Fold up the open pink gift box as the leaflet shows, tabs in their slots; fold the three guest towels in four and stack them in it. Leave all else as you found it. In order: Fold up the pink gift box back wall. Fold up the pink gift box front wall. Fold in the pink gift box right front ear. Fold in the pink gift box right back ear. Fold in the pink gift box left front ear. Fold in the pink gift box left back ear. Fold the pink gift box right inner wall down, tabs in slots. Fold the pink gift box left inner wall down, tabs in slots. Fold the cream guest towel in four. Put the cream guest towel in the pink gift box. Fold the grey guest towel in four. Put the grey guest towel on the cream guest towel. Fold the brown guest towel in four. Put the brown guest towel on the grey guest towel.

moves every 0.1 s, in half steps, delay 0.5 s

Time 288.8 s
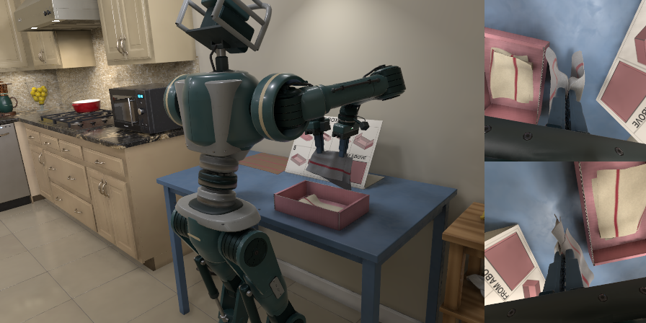C516 R591596596490599510427500431004e602522519 L574597614509599490573500569004e496547639

hold
hold
hold
L500500500
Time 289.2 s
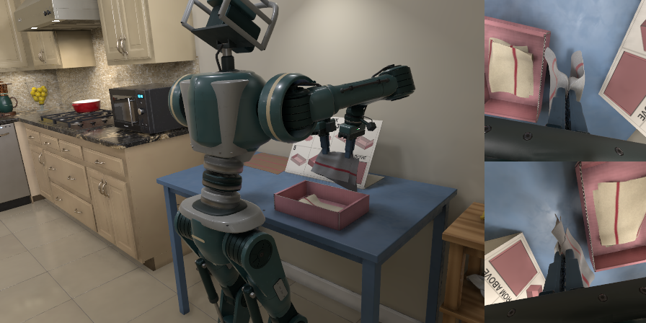C516 R595596593490599510427500431004e605522515 L577597611509599490573500569004e500547635

hold
hold
hold
hold
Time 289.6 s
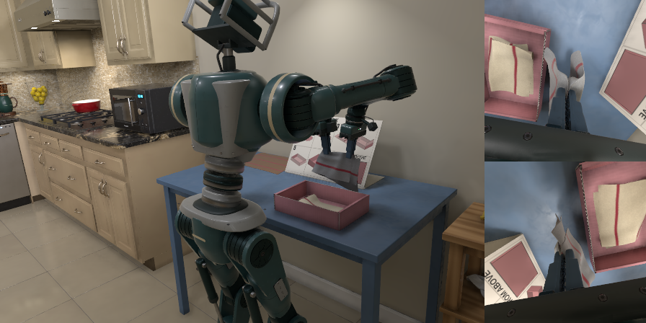C516 R595596593491599510427500431004e606522515 L577597611509599490573500569004e500547635

hold
hold
hold
hold
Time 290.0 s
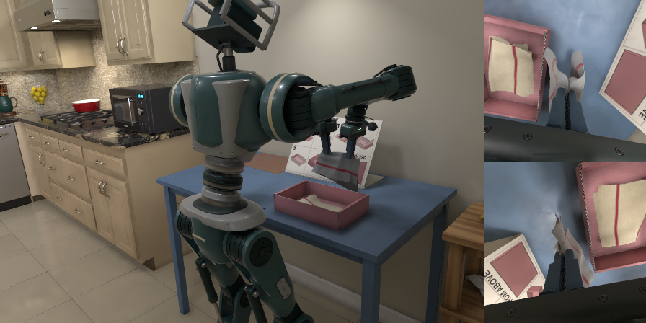C516 R595596593491599510427500431004e606522515 L578597611509599490573500569004e500547635

hold
hold
R522516499 L522516499
R541534497 L541532497500500498500
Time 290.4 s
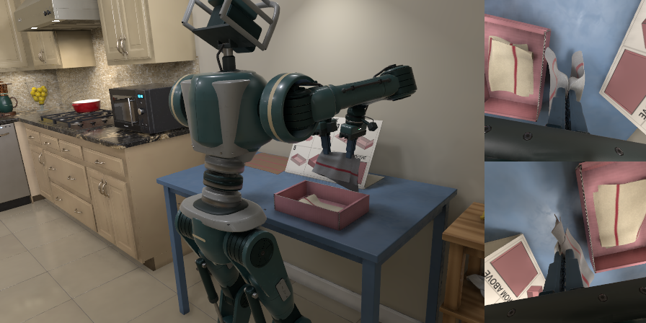C516 R595596593491599510427500431004e606522515 L578597611509599490573500569004e500547635

R533550496502502498500 L531546496503500496500
R507552495507502495500 L507550495507498493500
R480540483507502491500 L480542483507498491500
R466528469507500491500e508496471 L465528471507498491500
